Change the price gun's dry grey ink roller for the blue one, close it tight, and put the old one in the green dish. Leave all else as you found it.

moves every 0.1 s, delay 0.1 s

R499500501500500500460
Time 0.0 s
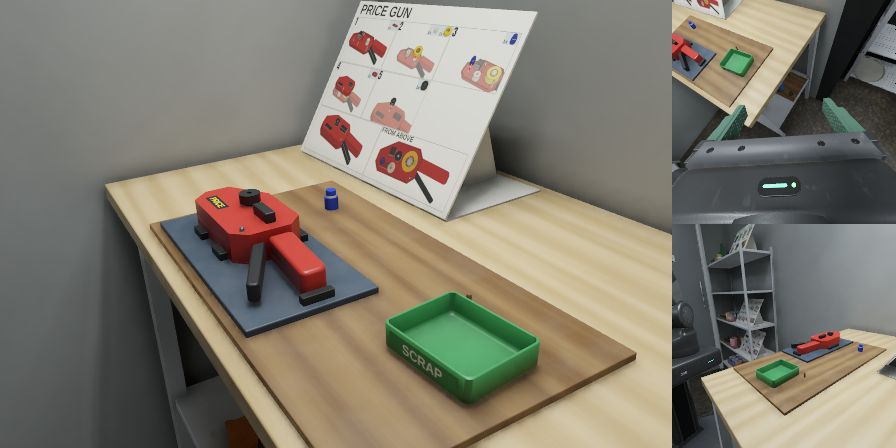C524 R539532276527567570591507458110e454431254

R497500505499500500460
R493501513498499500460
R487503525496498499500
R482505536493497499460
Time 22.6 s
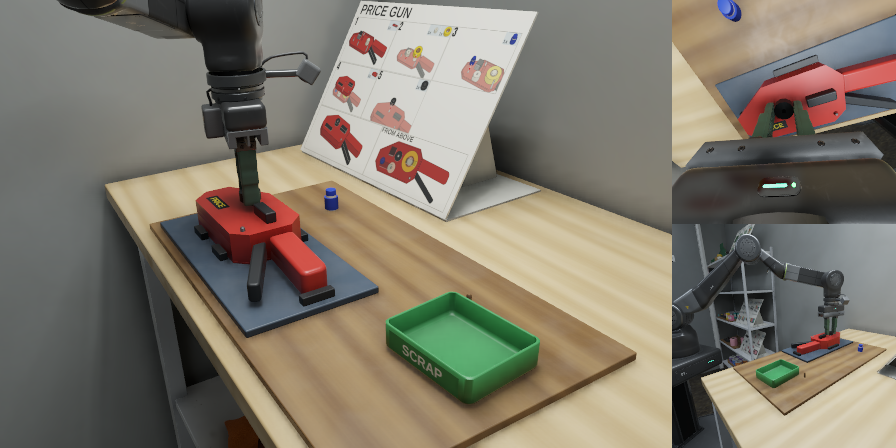C524 R468568427500600500536500407027e446475343

R500499499500444500500
R500499499500446500510
R500499499500461500509
R500499499500481500500
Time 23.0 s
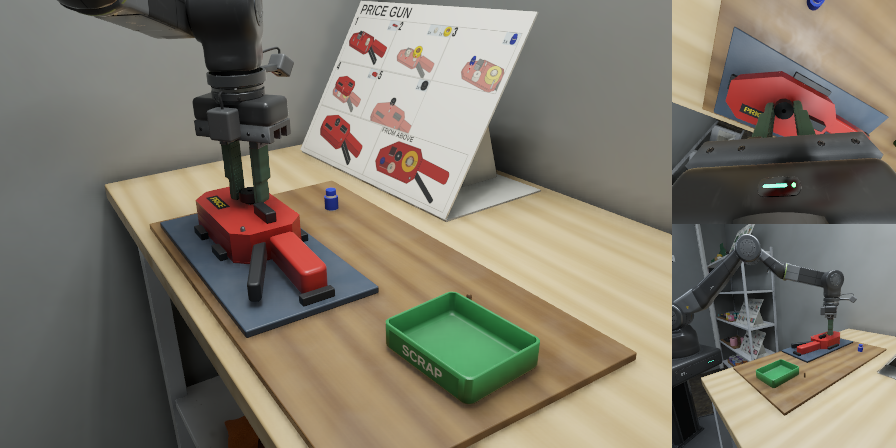C524 R468568427500600500592500461027e446475343

R500499499500508500500
R500499498500531500500
R500499498500546500500
R501499498500553500500
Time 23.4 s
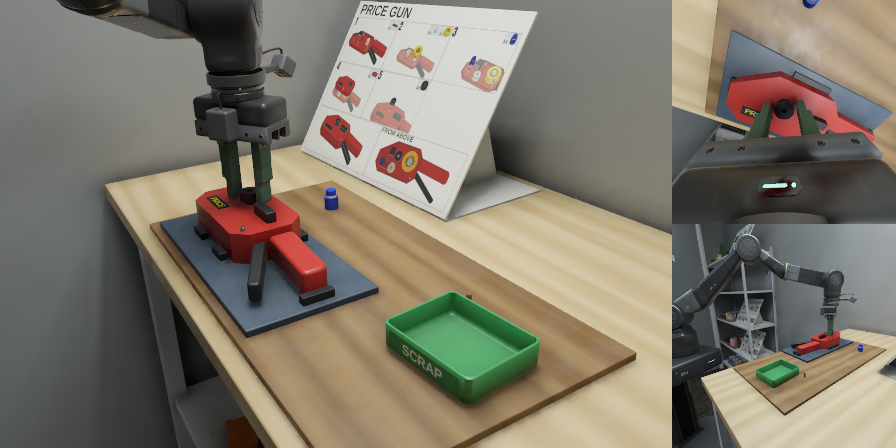C524 R468568427500600500582500442036e446475343

R501499499500556500500
R500499499500556500500
R500499499500556500500
R500499498500556500500
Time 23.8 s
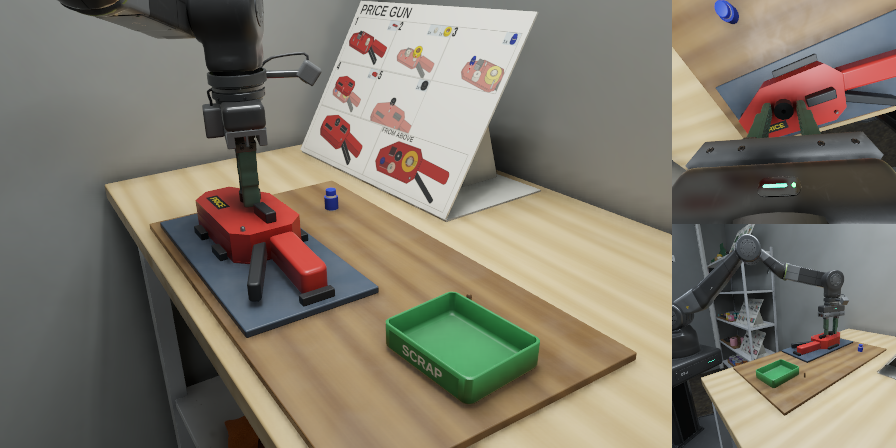C524 R468568427500600500513500401036e446475343

R500498498500557500500
R500498499500557500500
R500499499500556500500
R500500499500555500464
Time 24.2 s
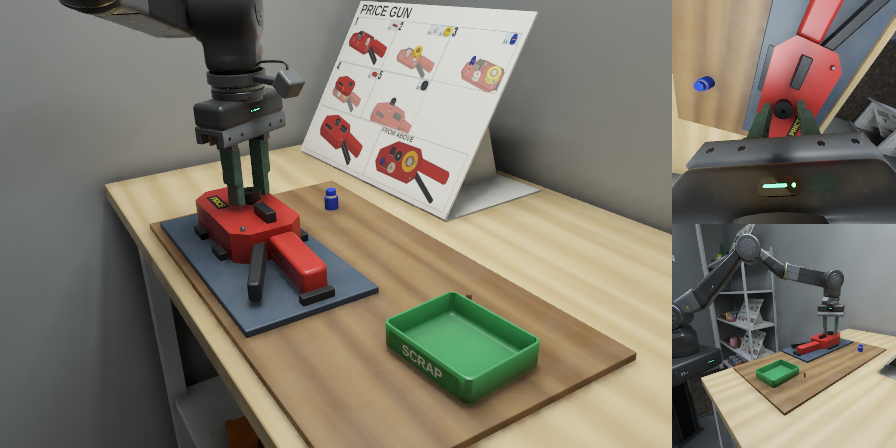C524 R468567427500600500435500424036e446475343

R500499499500550500500
R500499498500540500500
R500499498500510500500
R500499498500479500500
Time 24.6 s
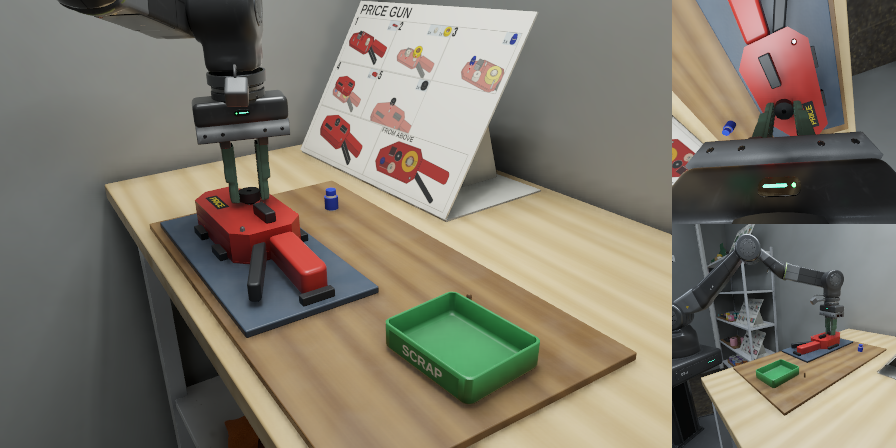C524 R468568427500600500402500478027e446475343

R501499499500457500500
R501499499500447500500
R501499499500444500500
R500499498500444500500
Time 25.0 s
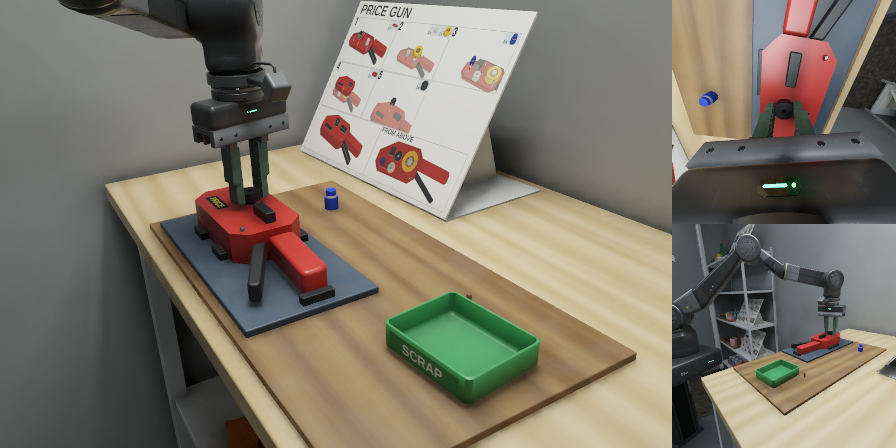C524 R468568427500600500435500424026e446475343

R500499498500444500500
R500499498500444500500
R500499499500444500500
R500499499500443500500
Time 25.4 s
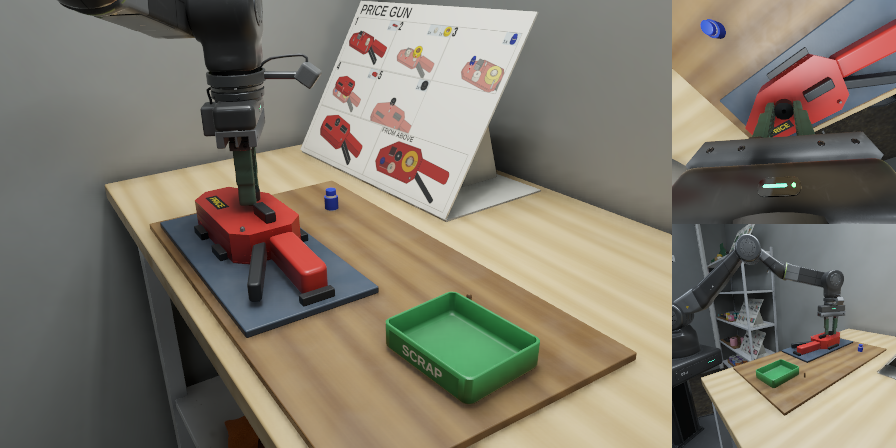C524 R468568427500600500512500401026e446475343

R500499499501443500500
R500499499501444500500
R501499498500448500500
R501498498500455500500
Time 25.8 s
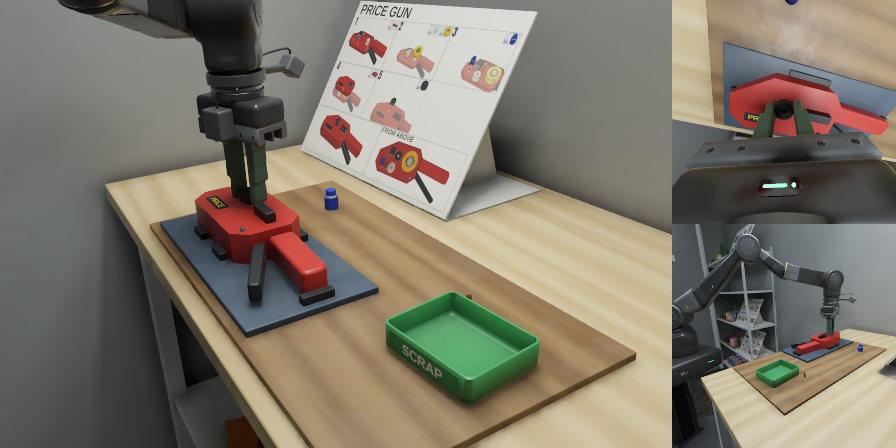C524 R468568427500600500576500435026e446475343

R500496499500472500500
R500493499
hold
hold
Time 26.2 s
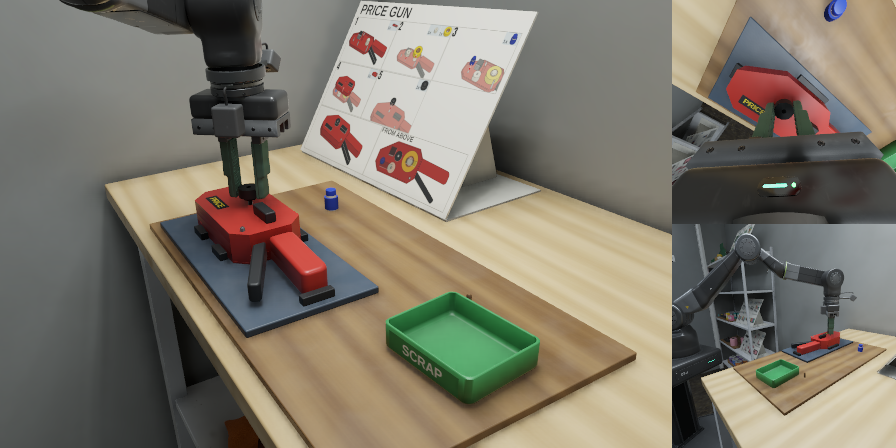C524 R468566427500600500596500473026e446475343

hold
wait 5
R500496498
R501493498
R504487496500501500500
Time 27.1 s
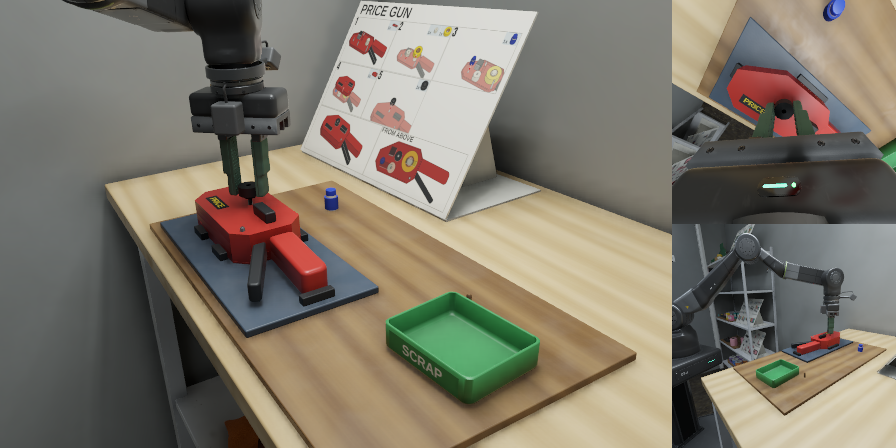C524 R468565427500600500596500473026e446474343

R509483493500503500500
R517485486500506500500
R526492479500510500500
R535498473500514500500
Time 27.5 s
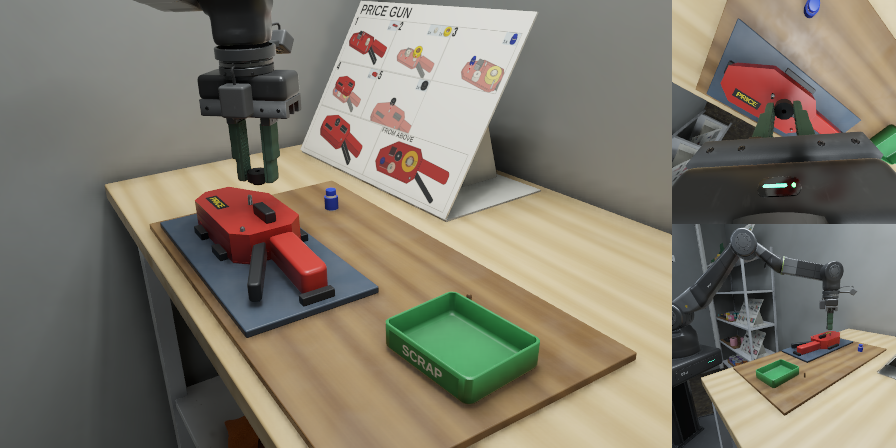C524 R473560423500600500594500466026e448471340

R541499469500516500500
R544499467500516500500
R544498466500516500500
R543498467500517500500
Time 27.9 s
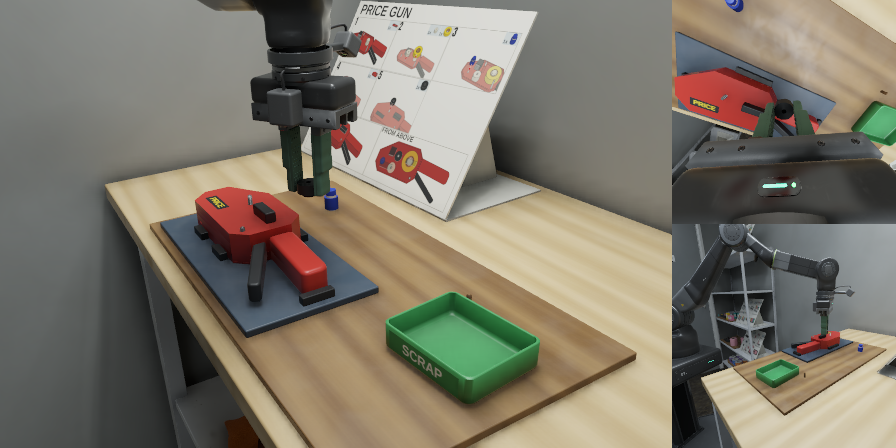C524 R488560412500600500585500448026e456464333

R543499467500517500500
R541501468500516499500
R537504471500514499500
R529511478500511500500
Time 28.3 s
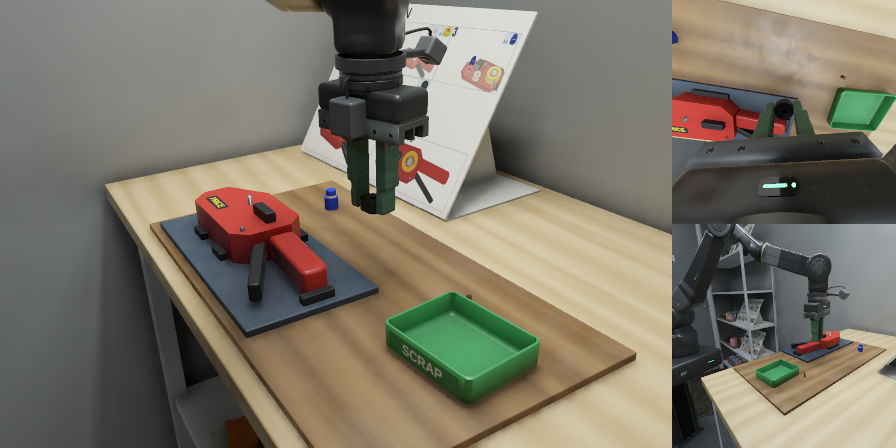C524 R506560398500600500570500429026e465459326

R520521485499507500500
R510531491499504500500
R504536496
R501531498
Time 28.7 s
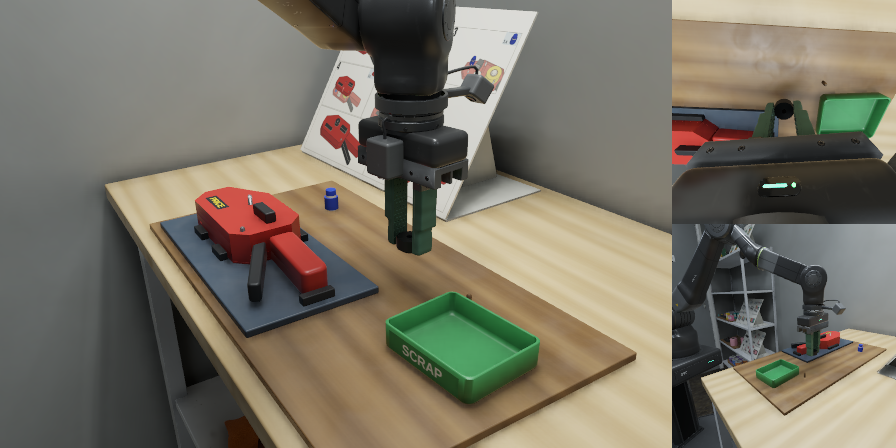C524 R515571390499600499561500420026e470461326

R500523499
R499513499501500499500
R500506499501500499512
R500502499
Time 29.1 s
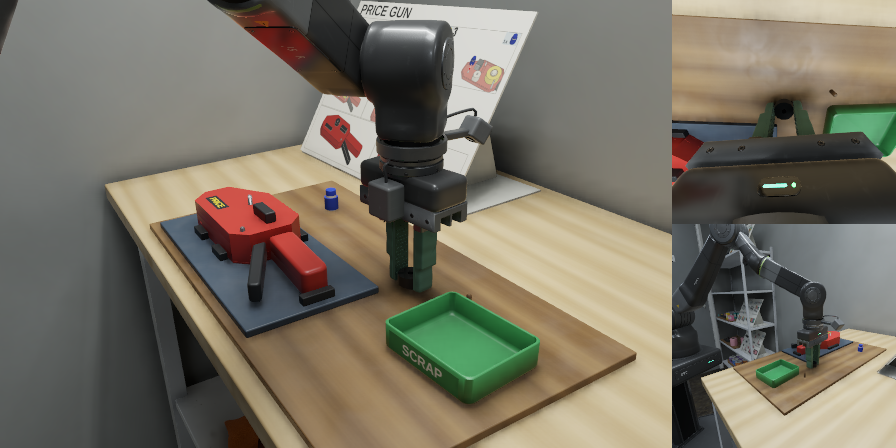C524 R515580390500600500561500420026e472466330

hold
hold
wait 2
R500492499
R499483499
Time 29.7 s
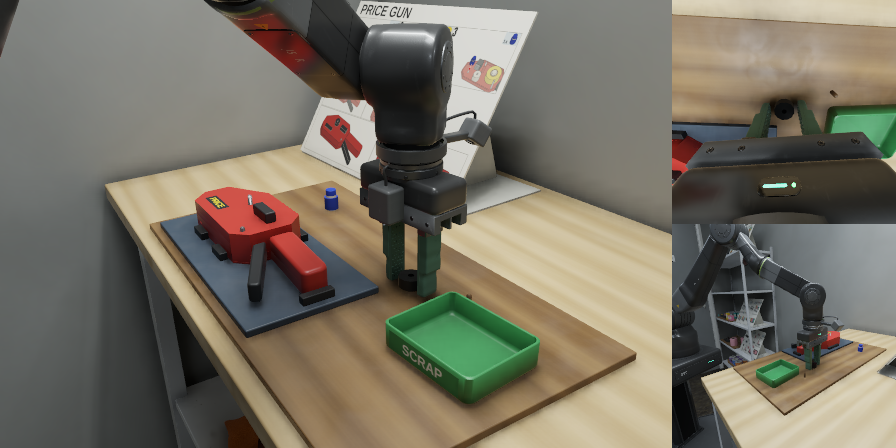C524 R515580390500600500561500420038e472466330

R498471499
R496463501501501499514
R489460506502501497500
R480463511503502495500
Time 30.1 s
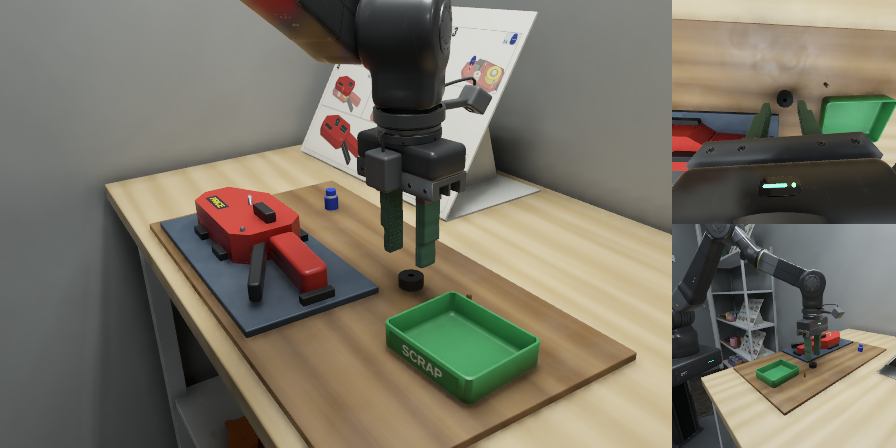C524 R515570391501600501560500420038e470461326

R470473517505503492500
R462483522507503490500
R455491525508503488500
R453496526509504487500
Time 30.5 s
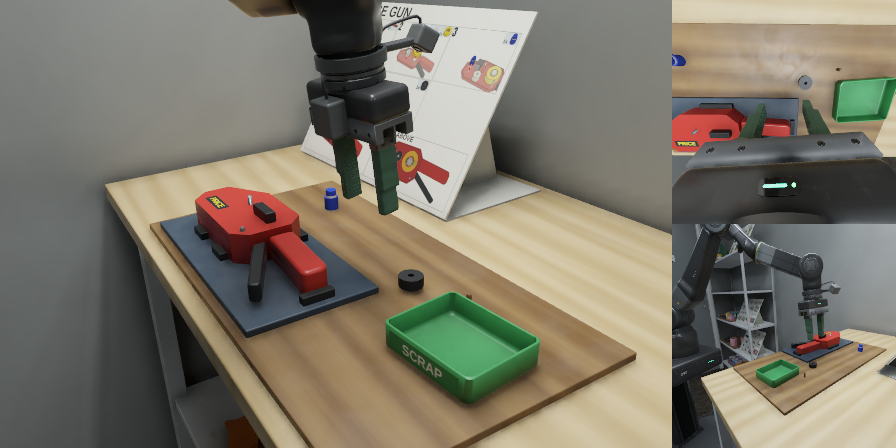C524 R503558398512599507557499418052e459455322

R453498526509504488500
R455498526509504488500
R462500521508503490500
R471503516506502493500
